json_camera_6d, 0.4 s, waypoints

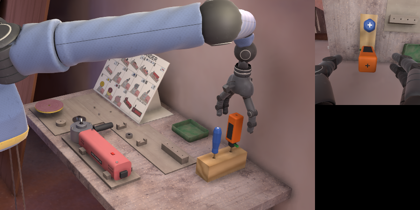R 287 50 1764, -5 89 46, -57 -40 71, 125, tips 0 -76 177, 15 72 178, -15 72 178. Base. Camera 1026, 5 -89 -45
{"arm": {"position": [0.287, 0.050, 1.764], "rotation": [-0.818, 0.227, -0.528, -0.572, -0.402, 0.715], "gripper": 0.125, "thumb": [0.000, -0.076, 0.177], "index": [0.015, 0.072, 0.178], "middle": [-0.015, 0.072, 0.178]}, "base": [0.000, 0.000, 0.000]}

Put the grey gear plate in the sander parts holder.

{"arm": {"position": [0.226, -0.014, 1.750], "rotation": [-0.818, 0.222, -0.530, -0.573, -0.399, 0.716], "gripper": 0.097, "thumb": [0.000, -0.064, 0.177], "index": [0.015, 0.053, 0.178], "middle": [-0.015, 0.053, 0.178]}, "base": [0.000, 0.000, 0.000]}
